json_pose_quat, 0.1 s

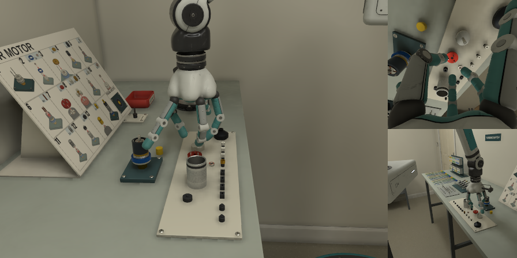R 461 297 917, 0 0 -100, -99 15 0, 39, tips 0 -27 146, 111 -36 131, 16 22 146, -17 23 146, -111 -36 131. Camera 161 889 1212, 42 -82 -39, -90 -44 -3
{"arm": {"position": [0.461, 0.297, 0.917], "rotation": [0.002, 0.651, -0.759, 0.000], "gripper": 0.039, "thumb": [0.000, -0.027, 0.146], "index": [0.111, -0.036, 0.131], "middle": [0.016, 0.022, 0.146], "ring": [-0.017, 0.023, 0.146], "little": [-0.111, -0.036, 0.131]}}

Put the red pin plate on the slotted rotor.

{"arm": {"position": [0.461, 0.297, 0.902], "rotation": [0.001, 0.651, -0.759, 0.000], "gripper": 0.040, "thumb": [0.000, -0.028, 0.146], "index": [0.113, -0.037, 0.129], "middle": [0.016, 0.022, 0.147], "little": [-0.113, -0.036, 0.129]}}
